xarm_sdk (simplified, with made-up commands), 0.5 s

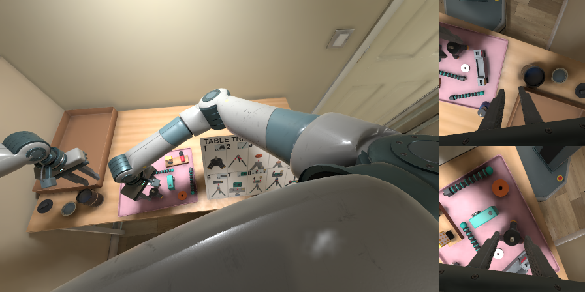R 411 161 858, 0 0 -100, -65 76 0, 57. L 517 350 949, 0 0 -100, -17 98 0, 32. Base. Camera 116 -23 1611, 45 -20 -87, -40 -92 0
right.set_servo_cartesian([410.9, 160.6, 857.7, 180.0, -0.3, -139.6])
right.set_gripper_position(378)
left.set_servo_cartesian([517.2, 350.2, 949.1, 179.9, -0.2, -170.0])
left.set_gripper_position(209)
base.move(0.0, 0.0, 0.0)

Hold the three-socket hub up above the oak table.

right.set_servo_cartesian([410.6, 161.0, 845.9, 179.9, -0.2, -139.6])
left.set_servo_cartesian([517.2, 350.1, 949.0, 179.9, -0.2, -170.0])
base.move(0.2, 0.0, 0.0)
